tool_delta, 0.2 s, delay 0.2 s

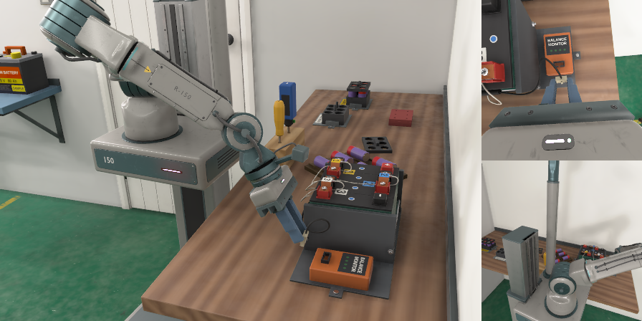R 82 494 774, 44 88 -18, -36 -1 -93, 20. Base. Camera 583, -2 40 92, 100 6 0

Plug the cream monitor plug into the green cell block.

R525493519502530499480 B500500500
